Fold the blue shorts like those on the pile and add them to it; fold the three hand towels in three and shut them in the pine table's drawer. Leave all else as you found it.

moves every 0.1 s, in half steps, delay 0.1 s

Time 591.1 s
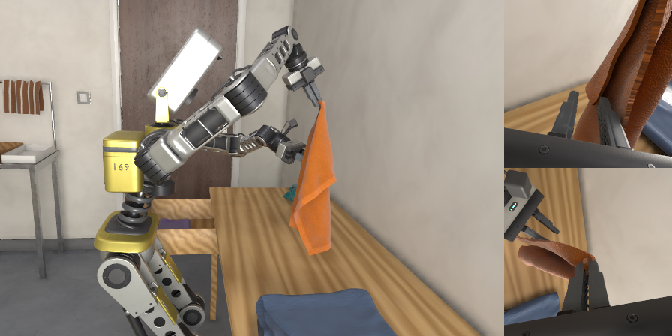C514 R553523541554582518579443523004e497514474 L558571548578531445442501418025e489577641

hold
hold
hold
hold
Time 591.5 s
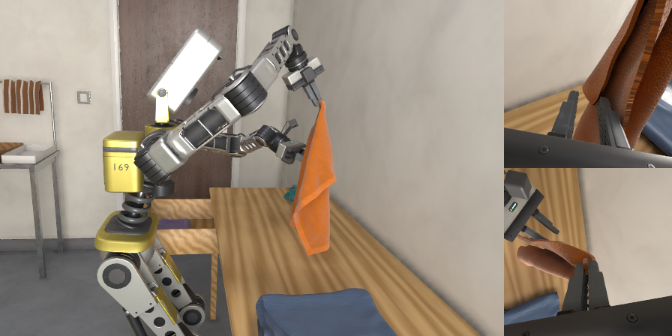C514 R553523541554582518579443523004e497514474 L558571547578531445442501418025e489577641

hold
hold
hold
hold
hold
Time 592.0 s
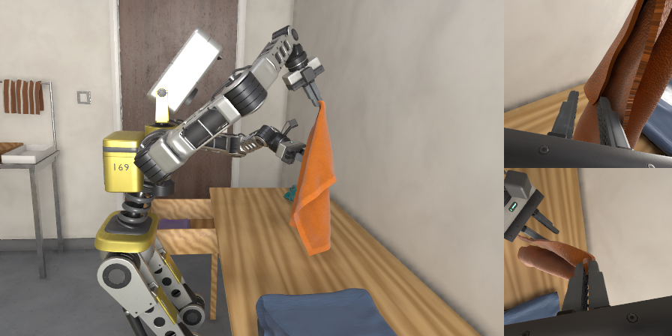C514 R553523541554582518579443523004e497514474 L558571547578531445442501418025e489577641

hold
hold
L494500498499500502507
L488500497
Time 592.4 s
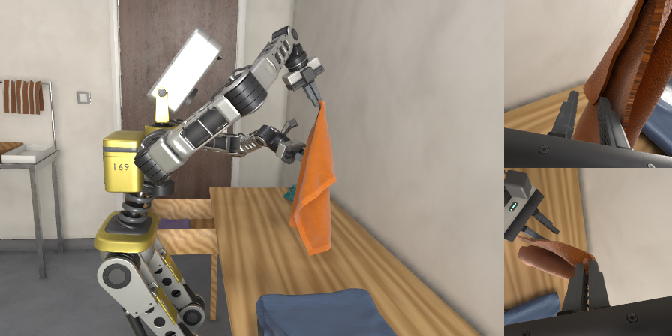C514 R553523541554582518579443523004e497514474 L558571547578531445442500418033e489578641

L486502496
L488502497
L486502496
L488502497
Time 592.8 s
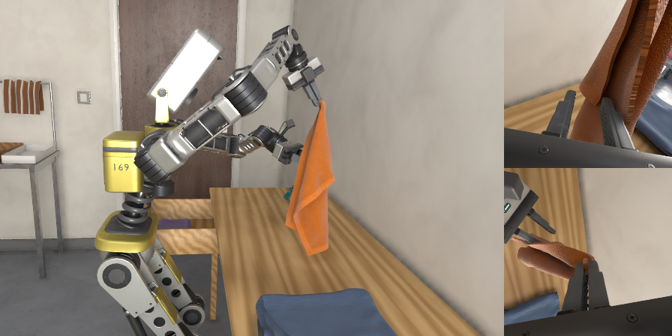C514 R553523541554582518579443523004e497514474 L555572547578531445442500418032e488578641

L493500500
L497500501
hold
hold
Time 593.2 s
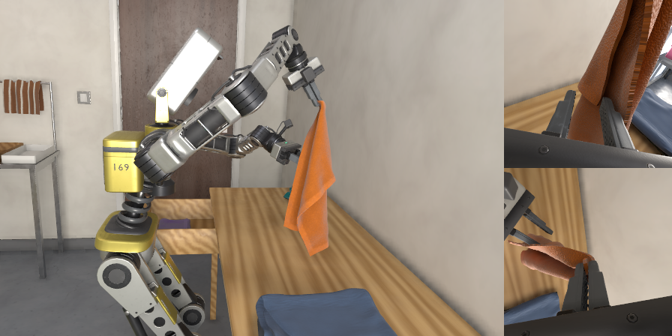C514 R553523541554582518579443523004e497514474 L554572547578531445442500418032e488579641

hold
hold
hold
hold
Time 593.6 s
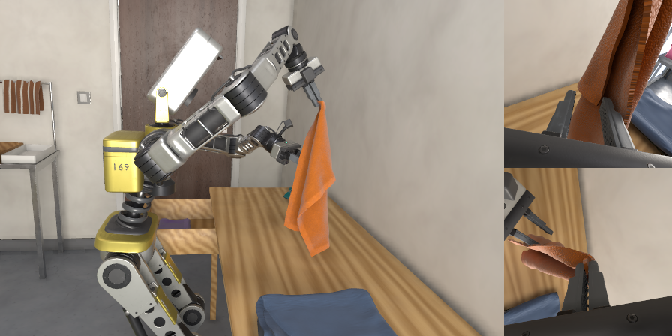C514 R553523541554582518579443523004e497514474 L554572546578531445442500418032e488579641

hold
hold
hold
hold
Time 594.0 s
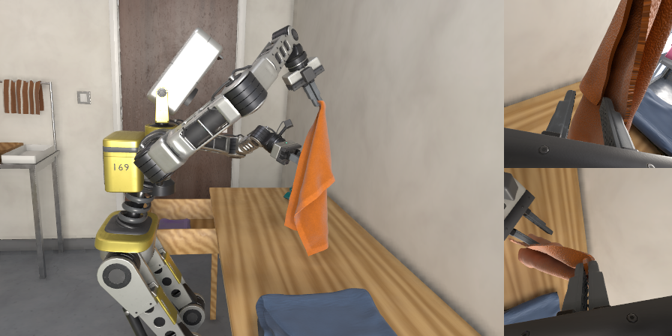C514 R553523541554582518579443523004e497514474 L554572546578531445442500418032e488579641

hold
hold
hold
hold
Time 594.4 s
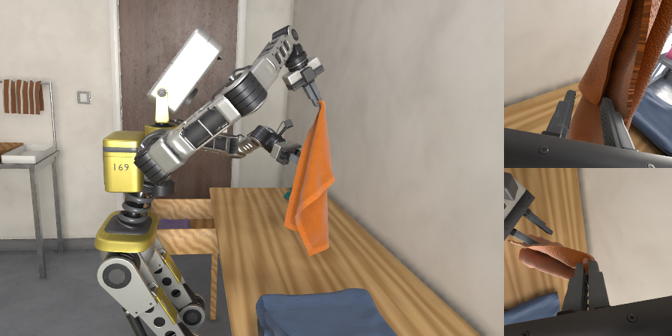C514 R553523541554582518579443523004e497514474 L554572546578531445442500418032e488579641

hold
hold
hold
hold
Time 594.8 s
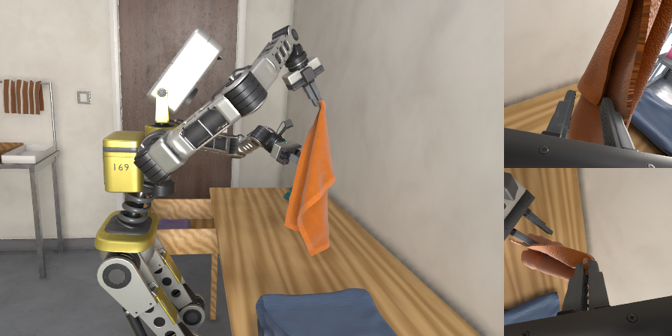C514 R553523541554582518579443523004e497514474 L554572546578531445442500418032e488579641

hold
hold
hold
hold
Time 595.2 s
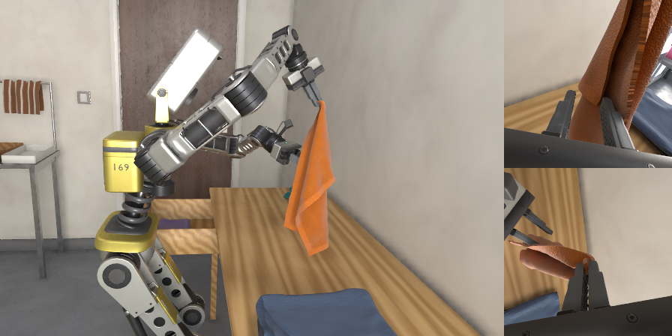C514 R553523541554582518579443523004e497514474 L554572546578531445442500418032e488579641

hold
hold
hold
L525508476502488501500
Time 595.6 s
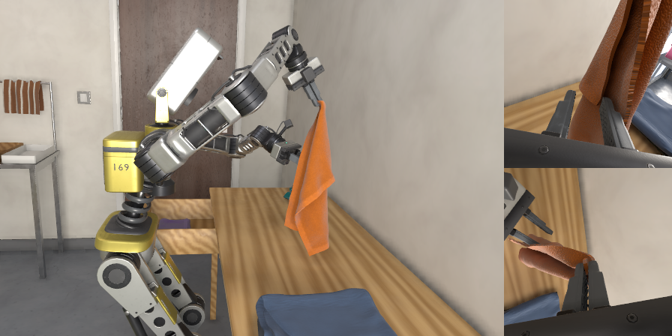C514 R553523541554582518579443523004e497514474 L554572546578531445442500418032e488579641

L548514455502478501500e540506426
L538512463500484500500e528502444
hold
hold
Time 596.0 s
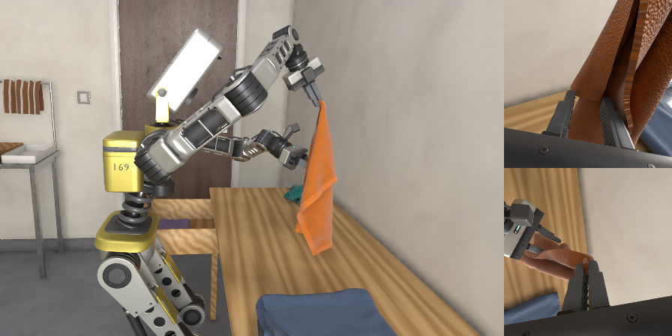C514 R553523541554582519579443523004e497514474 L561574540583531453451500413032e494579631

hold
L501500498
hold
hold
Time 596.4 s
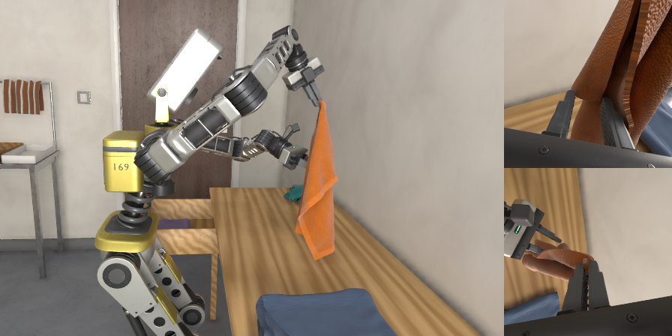C514 R553523541554582518579443523004e497514474 L561574540583531453451500413032e494579631

hold
hold
hold
hold
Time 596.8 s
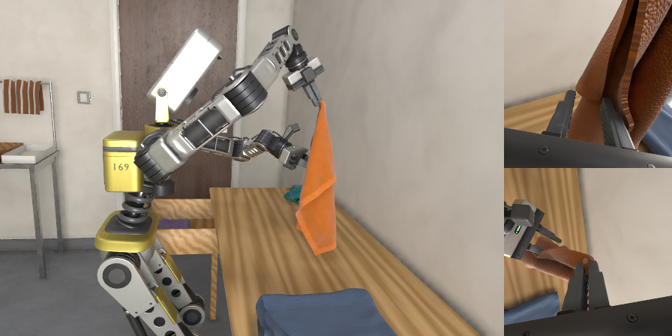C514 R553523541554582518579443523004e497514474 L561574540583531453451500413032e494579631

hold
hold
hold
hold
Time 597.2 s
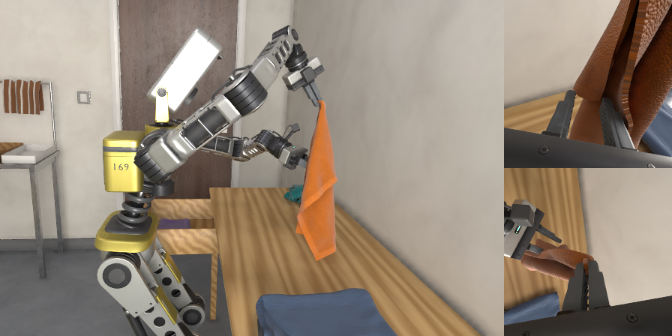C514 R553523541554582518579443523004e497514474 L561574540583531453451500413032e494579631

hold
hold
hold
hold
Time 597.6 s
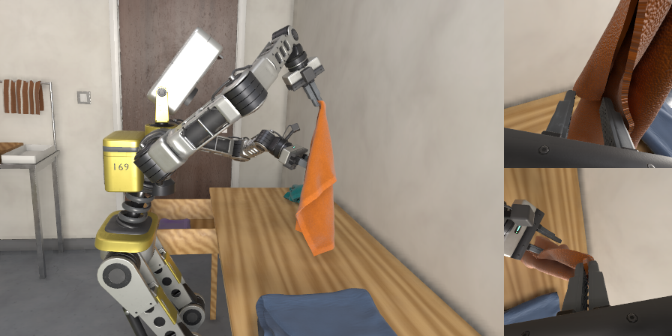C514 R553523541554582518579443523004e497514474 L561574540583531453451500413032e494579631

hold
hold
hold
hold
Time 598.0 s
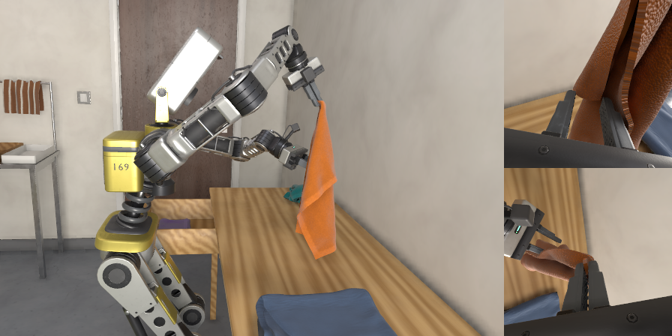C514 R553523541554582518579443523004e497514474 L561574540583531453451500413032e494579631

hold
hold
hold
hold
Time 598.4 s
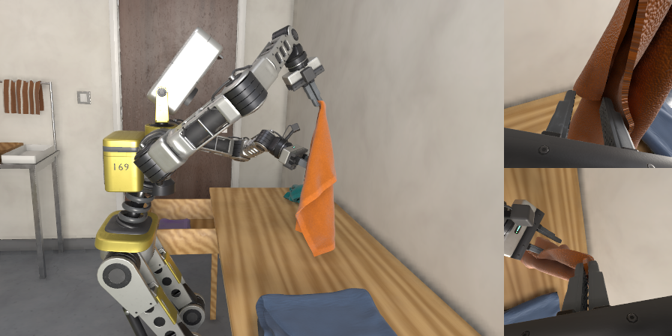C514 R553523541554582518579443523004e497514474 L561574540583531453451500413032e494579631

hold
hold
hold
hold
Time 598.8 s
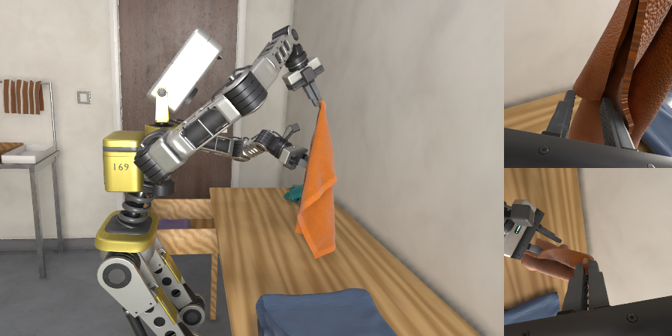C514 R553523541554582518579443523004e497514474 L561574540583531453451500413032e494579631

hold
hold
hold
hold
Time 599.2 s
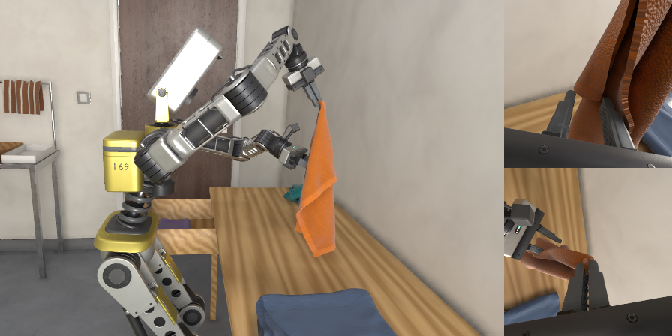C514 R553523541554582518579443523004e497514474 L561574540583531453451500413032e494579631

hold
hold
hold
hold
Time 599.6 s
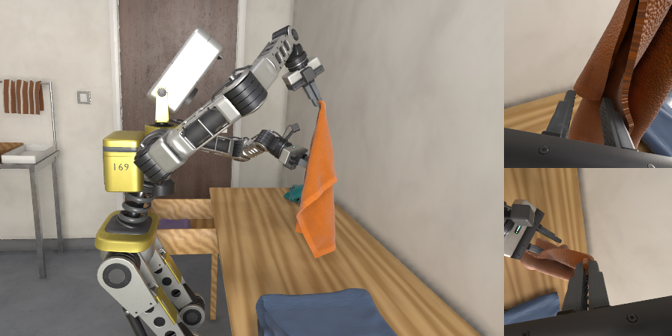C514 R553523541554582518579443523004e497514474 L561574540583531453451500413032e494579631

hold
hold
hold
hold
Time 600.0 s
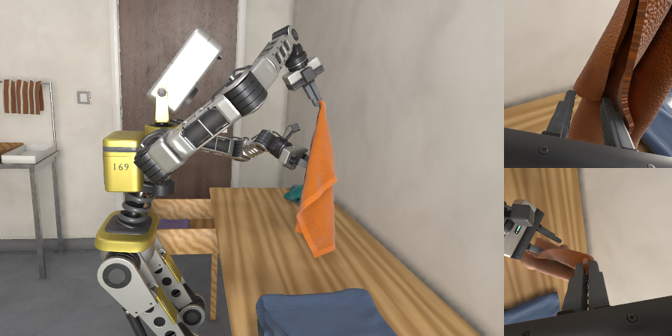C514 R553523541554582518579443523004e497514474 L561574540583531453451500413032e494579631

hold
hold
hold
hold
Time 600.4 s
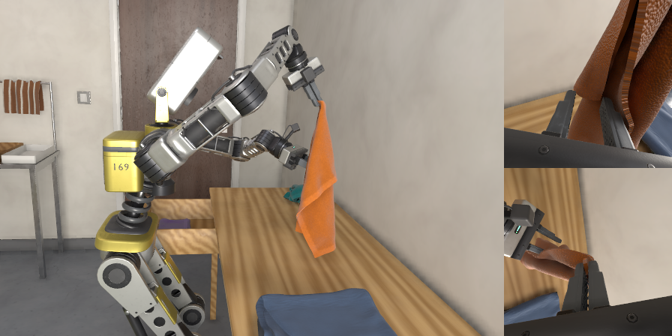C514 R553523541554582518579443523004e497514474 L561574540583531453451500413032e494579631

hold
R500500500511498505500 L485496512500504500500
R500502500523496508500 L472494525500508500500
R498504499528496508500 L466492531500512500500
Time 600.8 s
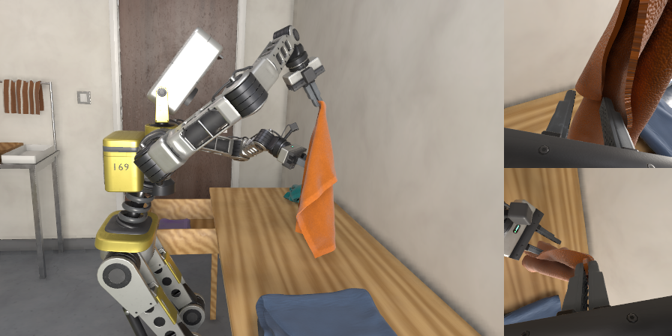C514 R553523541552582526580443520004e498516472 L558573543581531451448500414032e492579635

R497506501527496510500 L466492531500512500500
R499504502527496510500 L466492531500512500500
R500502500527494510500 L466492531500512500500
R498502499527494510500 L466492531500512500500
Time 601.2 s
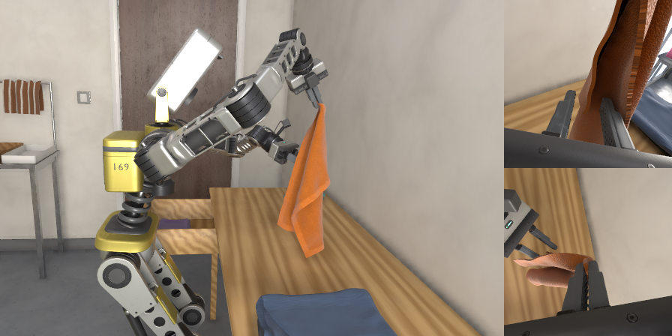C514 R553524541544578544583446512004e500521465 L550571550577531444441500419032e485578645

R498502499526496512500 L467492529500512500500
R494504501523498517500 L473498528500512500500
R491506504518500521500 L480502528500512500500
R489506502514500523500 L485506528499512502500
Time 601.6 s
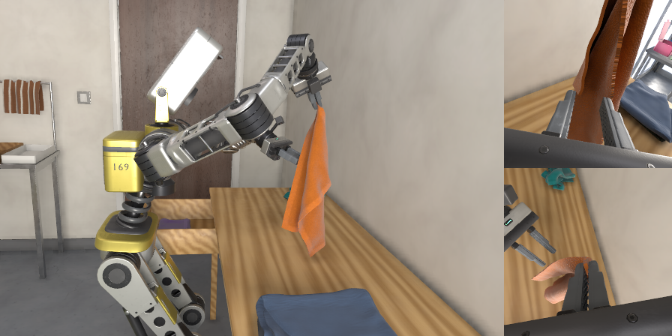C514 R552525542535574557589455505004e501526461 L544571556571531437434500425032e478576654

R489506502511500524500 L485506528499512502500
R489504502511500524500 L483506527500512500500
R489506502513500525500 L483506527500512500500
R487506501513500525500e502508497 L483506527500514500500
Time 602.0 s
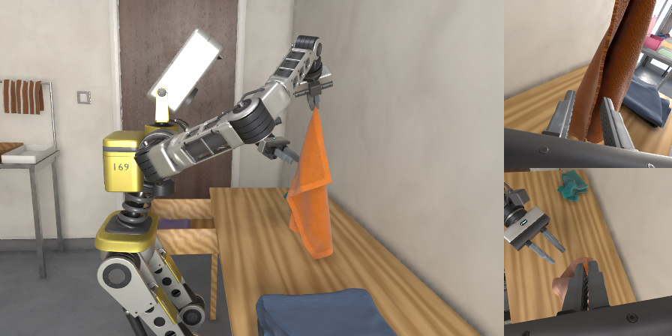C514 R549526542521574564596471502004e502529461 L540572562565531431427500431032e470574660

R488504500513500525500 L483506527500514500500
R489502502513500525500 L485506528500512500500
R489504502513500525500 L485506528500512500500
R489506502514500523500 L483506527500512500500
